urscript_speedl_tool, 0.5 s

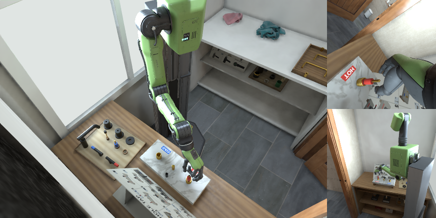R 90 974 381, -27 91 -33, 76 -1 -65, 41, tips 15 20 124, 23 76 126, 6 77 126, -10 40 66. Camera 1160, -3 79 62, 100 3 0

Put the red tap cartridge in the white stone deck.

speedl(in_tool([-0.009, 0.003, 0.006, 0.20, 0.43, 0.51]), a=5)
rq_move(180)
set_thumb([0.001, 0.012, -0.003])
set_index([0.000, -0.007, -0.003])
set_middle([0.000, -0.005, -0.003])
set_ring([0.000, 0.000, -0.004])
